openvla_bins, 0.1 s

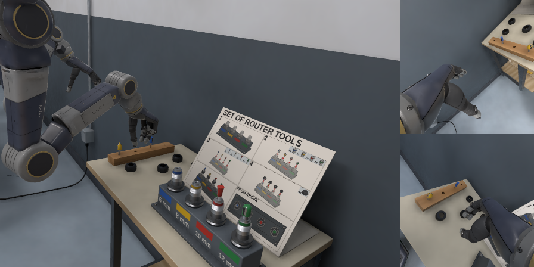R -204 25 1023, -10 94 33, 46 -25 85, 30, tips 15 25 124, 24 69 125, 6 69 125, -10 40 66, -22 40 59. L -486 -182 1267, -11 94 34, -89 6 -46, 96, tips 15 12 123, 21 -106 124, 4 -106 125, -13 -107 122, -28 -104 102. Base. Camera 529, 11 -93 -34

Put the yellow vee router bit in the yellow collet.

116 126 142 129 118 124 79 128 128 128 128 128 128 128 128 128 128 128 128 128 128 128 128 128 128 128 128 128 255 128 128 128 128 128 128 128 128 128 128 128 128 128 128 128 128 128 128
